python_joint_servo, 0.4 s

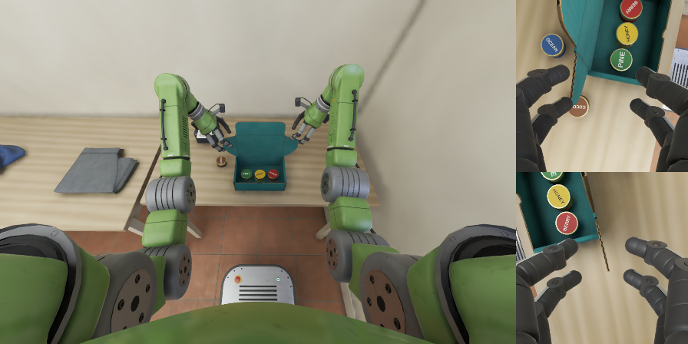R joints 6 27 51 44 94 -159 88, 628 -161 229, 9 37 -93, 98 -22 0, 44, tips 18 -30 146, 18 30 146, -18 30 147, -18 -30 146. L joints 6 16 64 39 96 -154 83, 599 132 225, 7 -46 -89, -99 -16 1, 62, tips 18 39 147, 18 -39 146, -18 -39 147, -18 39 147. Torso joints 695. Base. Head 0 56. Camera 105 0 730, 56 0 -83, 0 -100 0
right.servo_j([0.107, 0.469, 0.898, 0.761, 1.642, -2.767, 1.536])
right.gripper.move(0.044)
right.move_thumb(0.018, -0.030, 0.146)
right.move_index(0.018, 0.030, 0.146)
right.move_middle(-0.018, 0.030, 0.147)
right.move_ring(-0.018, -0.030, 0.146)
left.servo_j([0.100, 0.285, 1.122, 0.687, 1.668, -2.681, 1.451])
left.gripper.move(0.062)
left.move_thumb(0.018, 0.039, 0.147)
left.move_index(0.018, -0.039, 0.146)
left.move_middle(-0.018, -0.039, 0.147)
left.move_ring(-0.018, 0.039, 0.147)
torso.move(0.695)
base.move(0.000, 0.000, 0.000)
head.move(0.002, 0.979)

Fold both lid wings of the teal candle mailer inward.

right.servo_j([0.107, 0.468, 0.879, 0.785, 1.657, -2.782, 1.552])
right.gripper.move(0.045)
right.move_index(0.018, 0.031, 0.146)
right.move_middle(-0.018, 0.031, 0.146)
right.move_ring(-0.018, -0.031, 0.147)
left.servo_j([0.071, 0.446, 1.017, 0.601, 1.490, -2.607, 1.377])
left.move_index(0.018, -0.038, 0.146)
left.move_middle(-0.018, -0.040, 0.147)
left.move_ring(-0.018, 0.038, 0.147)
torso.move(0.698)
